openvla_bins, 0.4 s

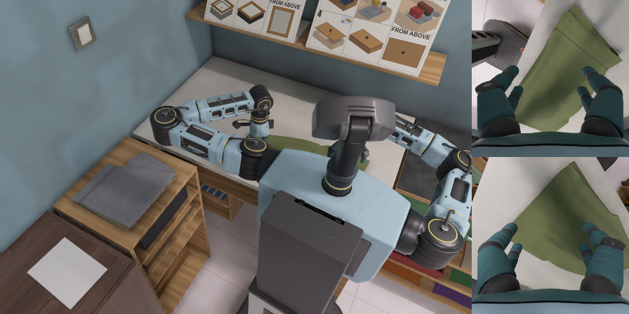R 386 8 1228, 1 66 75, -97 19 -15, 97, tips 19 -57 131, 19 56 131, -19 57 131, -19 -57 131. L 81 -41 1277, 1 65 76, -5 -76 65, 93, tips 19 55 132, 19 -55 131, -19 -54 131, -19 54 131. Base. Camera 1072, -2 -66 -75

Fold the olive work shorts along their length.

140 102 147 128 146 148 226 128 128 128 128 129 128 128 128 128 128 127 128 153 129 123 126 112 110 225 128 130 128 128 127 128 128 126 128 128 130 128 128 128 128
